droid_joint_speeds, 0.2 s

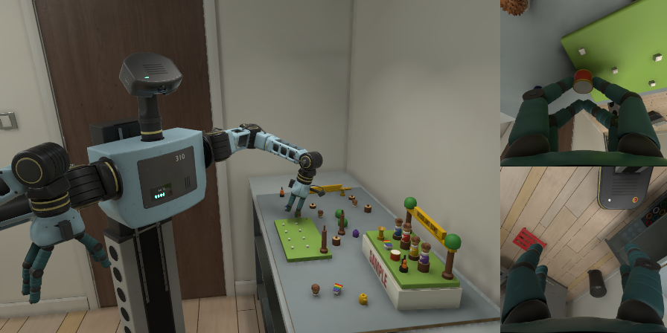R joints 115 101 -84 134 -71 115 127, 279 -369 270, 0 0 -100, 0 100 0, 112, tips 19 -66 131, 19 66 131, -19 66 131, -19 -66 131. L joints 100 113 -113 117 -92 96 -63, 226 477 64, -29 -10 -95, 39 -92 -1, 20, tips 19 17 130, 19 -19 131, -19 -6 127, -19 6 127. Torso joints 671. Base. Camera 926 -560 652, -63 71 -30, 76 65 -5

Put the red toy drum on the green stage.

[0.00, 0.00, 0.00, 0.00, 0.00, 0.00, 0.00, 0.00, 0.000, 0.000, 0.000, 0.000, 0.000, 0.000, 0.000, 0.000, 0.000, 0.000, 0.000, 0.000, -0.05, -0.72, -0.07, 0.49, -0.05, -0.05, -0.06, 0.95, 0.000, 0.000, 0.000, 0.000, 0.000, 0.000, 0.000, 0.000, 0.000, 0.000, 0.000, 0.000, 0.000, 0.000, 0.000, 0.00]
